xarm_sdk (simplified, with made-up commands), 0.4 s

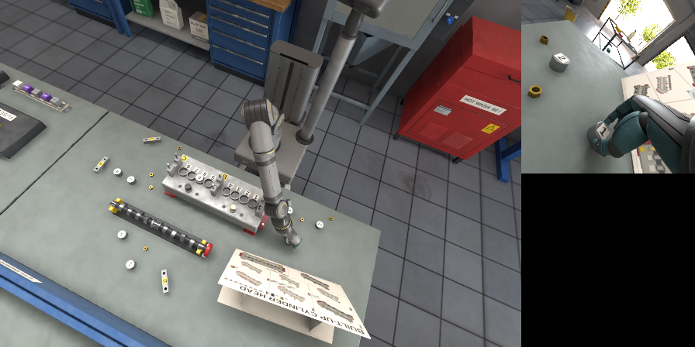R 420 279 27, 0 0 -100, 33 94 0, 16, tips 13 18 105, 13 57 106, 5 36 62. Base. Camera 720 178 990, -47 -12 -87, -41 90 10
arm.set_servo_cartesian([419.8, 278.6, 27.4, -179.9, 0.1, 160.9])
arm.set_gripper_position(169)
arm.move_thumb(12.7, 18.1, 104.6)
arm.move_index(12.6, 57.4, 106.0)
arm.move_middle(5.4, 36.1, 62.2)
base.move(0.0, 0.0, 0.0)

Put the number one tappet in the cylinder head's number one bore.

arm.set_servo_cartesian([418.3, 278.9, 33.5, -179.9, 0.1, 160.6])
arm.set_gripper_position(1)
arm.move_thumb(13.6, 29.5, 102.4)
arm.move_index(13.7, 47.6, 103.0)
arm.move_middle(5.4, 36.1, 59.7)
base.move(-0.1, 0.0, 0.0)
